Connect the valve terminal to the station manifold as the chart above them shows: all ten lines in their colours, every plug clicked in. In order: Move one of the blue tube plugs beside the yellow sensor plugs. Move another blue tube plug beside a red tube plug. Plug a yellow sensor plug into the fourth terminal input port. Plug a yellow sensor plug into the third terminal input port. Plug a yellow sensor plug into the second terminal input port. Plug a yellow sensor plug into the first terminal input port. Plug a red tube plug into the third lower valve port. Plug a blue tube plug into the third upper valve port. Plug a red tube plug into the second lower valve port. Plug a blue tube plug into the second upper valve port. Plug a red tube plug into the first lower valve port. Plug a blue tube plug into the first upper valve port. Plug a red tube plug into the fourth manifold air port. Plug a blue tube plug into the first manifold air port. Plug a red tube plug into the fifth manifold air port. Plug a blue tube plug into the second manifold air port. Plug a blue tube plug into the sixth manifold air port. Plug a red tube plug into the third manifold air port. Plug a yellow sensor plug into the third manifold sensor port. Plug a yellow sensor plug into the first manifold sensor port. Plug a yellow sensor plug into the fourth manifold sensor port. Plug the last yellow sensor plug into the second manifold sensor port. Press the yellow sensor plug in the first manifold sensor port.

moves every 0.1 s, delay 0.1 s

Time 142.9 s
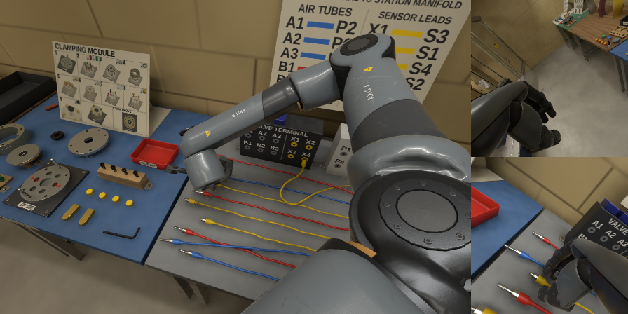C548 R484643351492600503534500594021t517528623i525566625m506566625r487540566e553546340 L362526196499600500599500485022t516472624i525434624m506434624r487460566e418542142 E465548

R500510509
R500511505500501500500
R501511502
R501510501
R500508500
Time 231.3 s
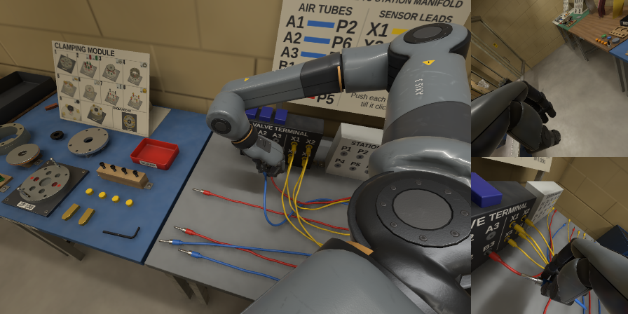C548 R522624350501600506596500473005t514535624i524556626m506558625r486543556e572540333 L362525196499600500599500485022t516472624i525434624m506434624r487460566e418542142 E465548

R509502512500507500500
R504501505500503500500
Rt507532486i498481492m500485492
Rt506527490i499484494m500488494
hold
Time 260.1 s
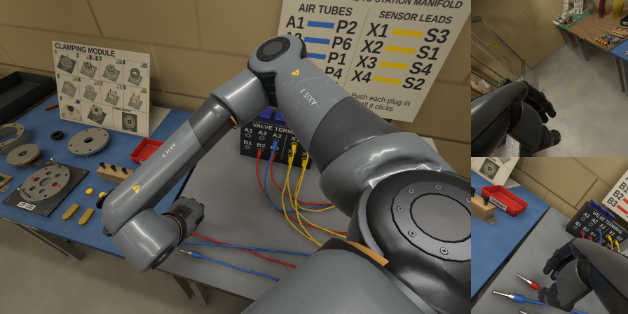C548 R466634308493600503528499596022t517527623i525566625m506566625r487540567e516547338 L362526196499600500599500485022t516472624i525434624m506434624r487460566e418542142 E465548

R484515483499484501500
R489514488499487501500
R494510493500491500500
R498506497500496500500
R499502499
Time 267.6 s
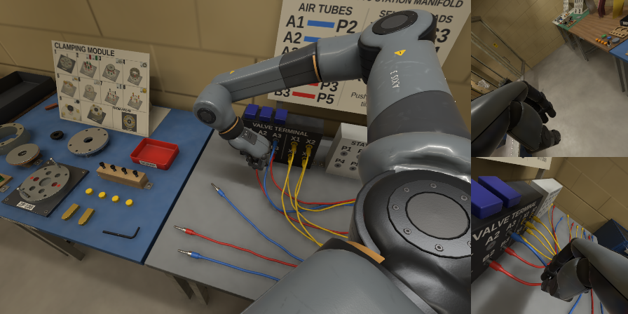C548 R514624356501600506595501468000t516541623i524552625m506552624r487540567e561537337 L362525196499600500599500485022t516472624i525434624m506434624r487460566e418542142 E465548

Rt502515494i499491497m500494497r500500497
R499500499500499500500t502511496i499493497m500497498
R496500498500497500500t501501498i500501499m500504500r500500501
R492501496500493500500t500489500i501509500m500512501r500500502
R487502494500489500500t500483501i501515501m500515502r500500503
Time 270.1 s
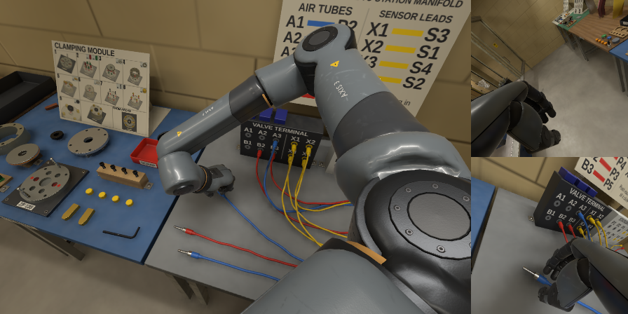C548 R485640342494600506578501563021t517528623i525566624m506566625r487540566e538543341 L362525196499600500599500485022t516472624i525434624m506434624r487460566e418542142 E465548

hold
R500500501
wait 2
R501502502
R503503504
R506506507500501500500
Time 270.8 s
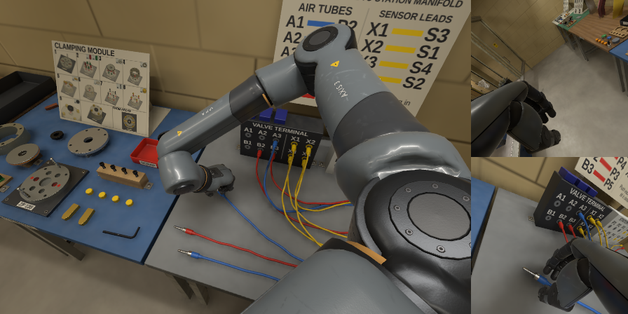C548 R486641343494600506578501563021t517528623i525566624m506566625r487540566e538544341 L362525196499600500599500485022t516472624i525434624m506434624r487460566e418542142 E465548

R507508508
R506510506500501500500
R504511504
R502511502
R500510501
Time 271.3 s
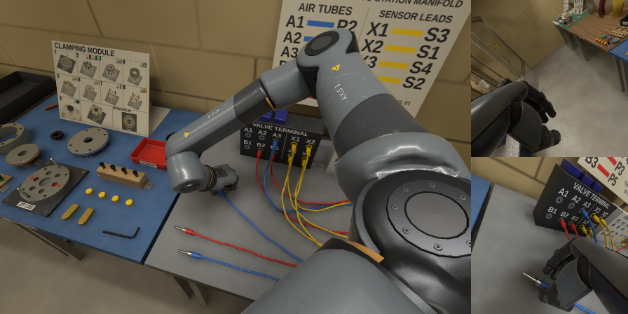C548 R488646346494600506579501561021t517528623i525566624m506566625r487540566e539546341 L362525196499600500599500485022t516472624i525434624m506434624r487460566e418542142 E465548

R500508500
R500505500
R500504499500500500500
hold
hold
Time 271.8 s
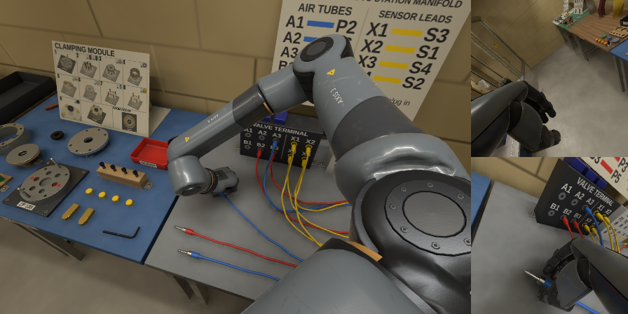C548 R488648346494600507579500561021t517528623i525566624m506566624r487540566e538547342 L362525196499600500599501485022t516472624i525434624m506434624r487460566e418542142 E465548

R500504499t500502500i500498500m500499501
R499505499t500504500i500496500m500497501
hold
Rt500504500i500496500
R499505498t500504500i500496500m500496500
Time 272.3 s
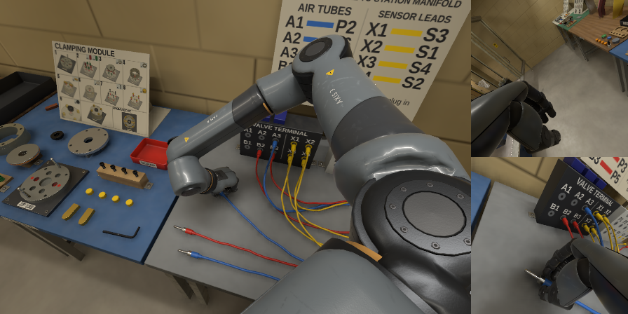C548 R488648347495600507579500561016t517531623i525562624m506564624r487540566e538547342 L362525196499600500599501485022t516472624i525434624m506434624r487460566e418542142 E465548

Ri500496500m500496501
Rt500504500i500496500
Rt500498500i500501500m500497501
Rt501510497i500495498m500497499r500500499
Rt502522492i499489496m500492497r500500497
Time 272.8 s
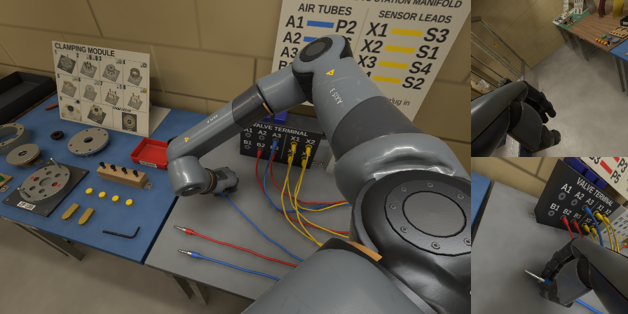C548 R488648346495600507579500561011t517533623i525560625m506561624r487540566e538547342 L362525196499600500599501485022t516472624i525434624m506434624r487460566e418542142 E465548

Rt503531486i499484494m500488494
Rr500500497
R500505499t504528487i499483493m500487494r500500497
R500504499r500500497e495499500
R500501499r500500497e498498500
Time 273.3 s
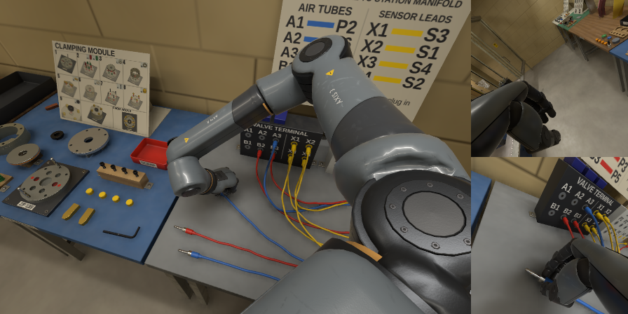C548 R488648346494600507579500561007t517536622i525559624m506560623r487540562e537547342 L362525196499600500599501485022t516472624i525434624m506434624r487460566e418542142 E465548

R500496499e502497500
R500489500r500501497e505494500
R500483500e504489499
R501484500e505490499 Le499501500
R501488500r500501499
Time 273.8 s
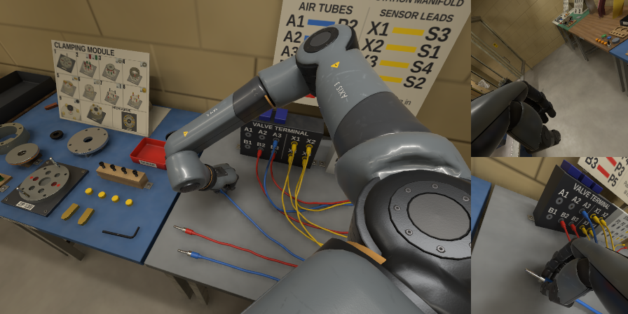C548 R488642346494600507579501561007t517536622i525559624m506560623r487541558e539542341 L362524196499600500599501485022t516472624i525434624m506434624r487460566e417541142 E465548

hold
R500499500
Rr500501499
hold
hold
R501498500500502500500
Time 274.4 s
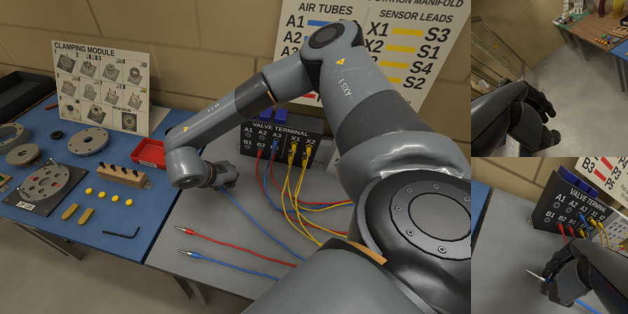C548 R488641346494600506579501561007t517536622i525559624m506560623r486543557e540542341 L362525196499600500599500485022t516472624i525434624m506434624r487460566e418542142 E465548

R501493499500504500500
R501486499499508500500
R502479498499513500500
R504474497499516500500
R506472495499517500500
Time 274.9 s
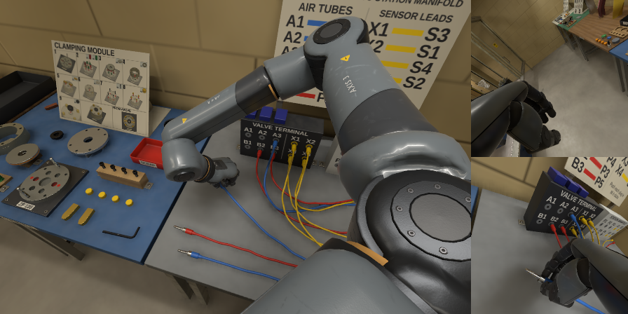C548 R489634345495600506587501549007t517536622i525559624m506560623r486543557e542539341 L362525196499600499599500485022t516472624i525434624m506434624r487460566e418542142 E465548

R511474494499518500500
R515476494499518500500
R519481496499518500500
R522486499500518500500
R525492504500518499500
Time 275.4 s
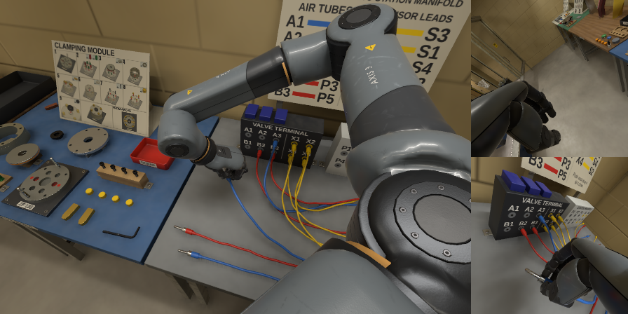C548 R497621343497600507598502518007t517536622i525559624m506560623r486543557e551535339 L362525196499600500599500485022t516472624i525434624m506434624r487460566e418542142 E465548

R526498510499518499500
R524504516499518500500
R521507520499518500500
R518508522499517499500
R515508521500516499500
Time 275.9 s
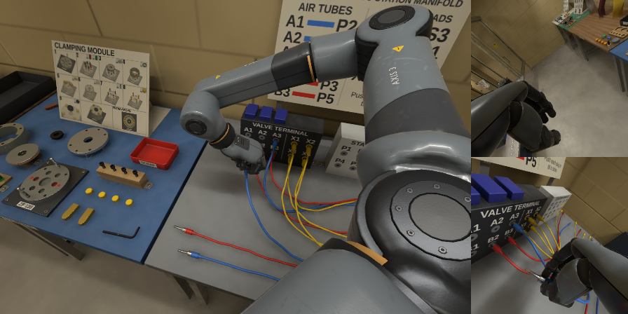C548 R509622350500600506599501484007t517536622i525559624m506560623r486543557e559537337 L362525196499600500599500485022t516472624i525434624m506434624r487460566e418542142 E465548

R511507518500513500500
R507505513500509500500
R504502507500505500500
hold
hold
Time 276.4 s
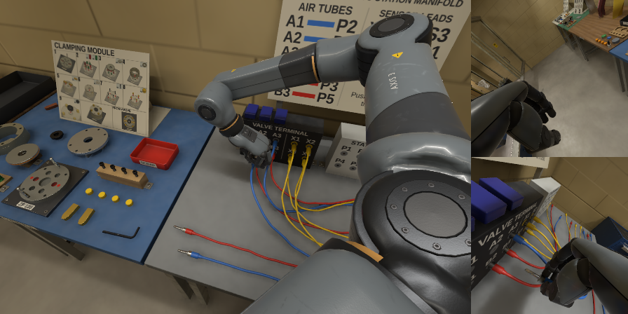C548 R514624357502600505594500466007t517536622i525559624m506560623r486543557e560538337 L362525196499600500599500485022t516472624i525434624m506434624r487460566e418542142 E465548

R500500500501500500500
hold
R500500501
R501500504
R502499508e499497500
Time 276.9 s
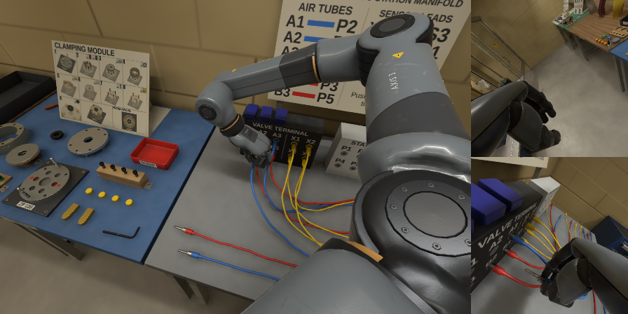C548 R514624357502600506594500466007t517536622i525559624m506560623r486543557e560538337 L362525196499600500599500485022t516472624i525434624m506434624r487460566e418542142 E465548

R504499513e498496500
R505499519501499500500t505527488
R506499522502499499500
R506498522
R505499518
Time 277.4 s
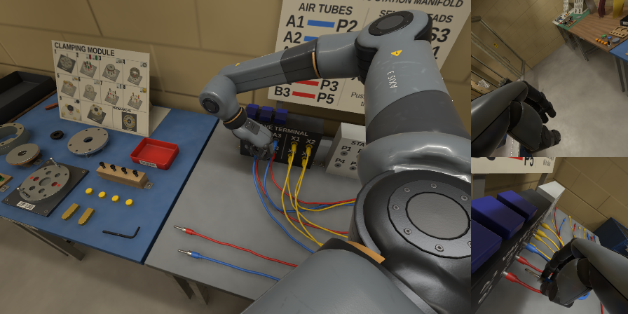C548 R516624366503600508594500467007t517536623i525559624m506560623r486543557e559537338 L362525196499600500599500485022t516472624i525434624m506434624r487460566e418542142 E465548

R504499514501500500500
R503499510
R502500506
R501500504
hold
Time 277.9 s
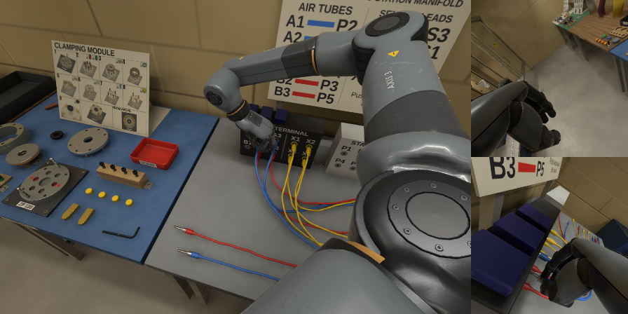C548 R518624372503600508594500467007t517536623i525559624m506560623r486543557e559538338 L362525196499600500599500485022t516472624i525434624m506434624r487460566e418542142 E465548

R501500501
hold
hold
Rt504526489m500488495
R501500503t502513496i499492498m500494498
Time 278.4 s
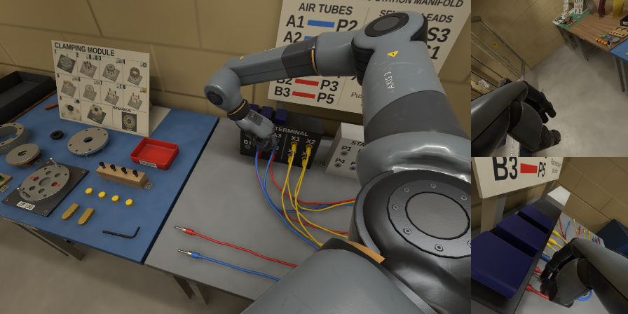C548 R518624373503600508594500467007t517536623i525559624m506560623r486543557e559538338 L362525196499600500599500485022t516472624i525434624m506434624r487460566e418542142 E465548

R502500506t500499500i500501500m500500499
R501500505m500501500
Rt500499500i500502500m500502500
R500501497501499500500t501499500i500502500m500502500
R499503492502499500500t501497500i500503500m500503500
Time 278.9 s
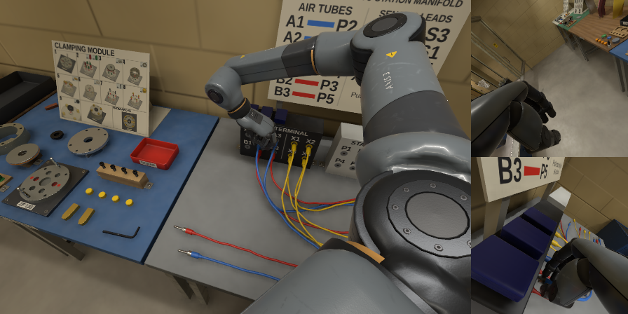C548 R518624374503600509595501468012t517533623i525561625m506562624r486543557e559538338 L362525196499600500599500485022t516472624i525434624m506434624r487460566e418542142 E465548

R500503493
Rm500501500
R500500499t500498500i500501500m500499500r500499502
Ri500501500
Rm500500501r500499505
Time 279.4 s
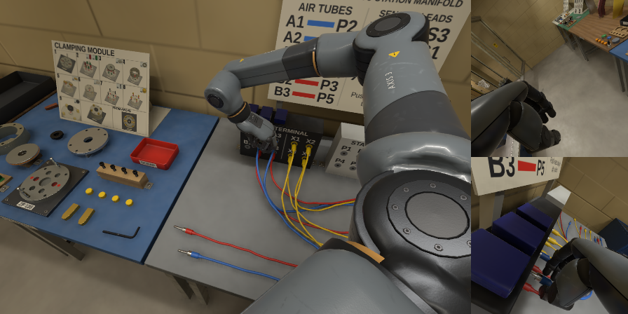C548 R518625372503599510595501468017t517530623i525564625m506563624r487542558e559538338 L362525196499600500599500485022t516472624i525434624m506434624r487460566e418542142 E465548

Ri500501500r500499505
Rt499502501i500496500m500498501r500499508
Rt499503501i500495500m500496500r500499506
Rt500504500i500495500m500495500
Rt500506500i499494500m500495500
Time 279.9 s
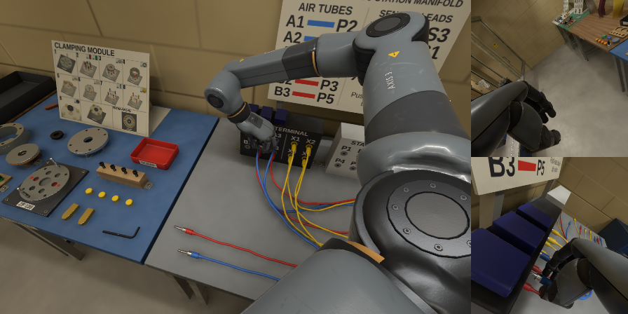C548 R518625372503599510595501468012t517532624i525560625m506560625r487540567e559538338 L362525196499600500599500485022t516472624i525434624m506434624r487460566e418542142 E465548

Rt500502500i500496500m500495500
Rt500501500i500499500m500495500
Rt501504499i500496499m500499499
Rt501513496i499493498m500496498r500500498
Rt502522493i499488496m500492496r500500497
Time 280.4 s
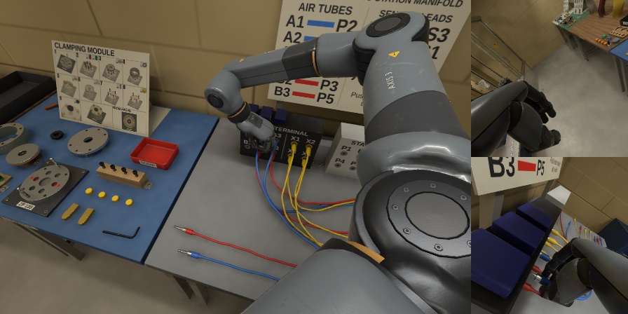C548 R518625372503599510595501468008t517533624i525559625m506557625r487540567e559538338 L362525196499600500599500485022t516472624i525434624m506434624r487460566e418542142 E465548

Rt503525491i499486495m500489495
Rr500500497
Rr500500497
Rt503524491
Ri499486495r500500497
hold
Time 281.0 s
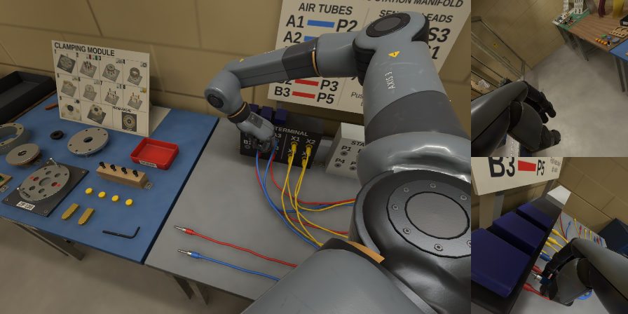C548 R518625372503599510595501468006t516534624i524558625m506557625r487540561e559538338 L362525196499600500599500485022t516472624i525434624m506434624r487460566e418542142 E465548

hold
R500500501r500501497
R501500503
R502499506
R503499509
R503500512r500501499
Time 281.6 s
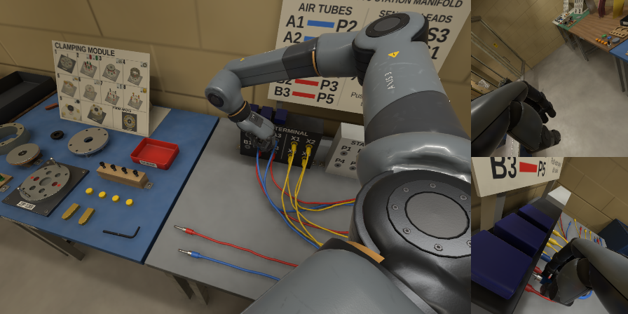C548 R519624374503599510595501468006t516534624i524558625m506557625r487541557e559538338 L362525196499600500599500485022t516472624i525434624m506434624r487460566e418542142 E465548

R503501512
R504500513
R504500515
R503501514
R503501511
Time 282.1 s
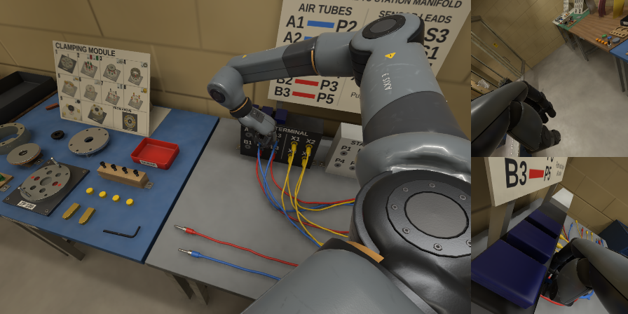C548 R520624378503600509595500468006t515534624i524558625m506557625r486542557e558539339 L362525196499600500599500485022t516472624i525434624m506434624r487460566e418542143 E465548

R502501508
R501501505
R501501502
R500501500
R499501498
